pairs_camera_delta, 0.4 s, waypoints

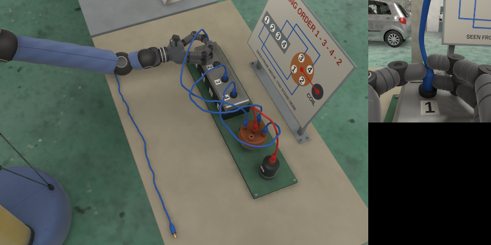R 106 -308 1502, 96 -23 14, 27 82 -50, 3, tips 0 -16 158, 15 5 160, -15 14 159. Base. Camera 1251, -1 -52 -85

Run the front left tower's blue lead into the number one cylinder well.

position x=+0 y=+0 z=-2 rotation rx=-0.1 ry=+0.3 rz=-0.3 grip=-3 thumb thumb_x=+0 thumb_y=+15 thumb_z=-10 index index_x=+0 index_y=-10 index_z=-8 middle middle_x=+0 middle_y=-12 middle_z=-6 | base forward=+0 left=+0 turn_left=+0.0
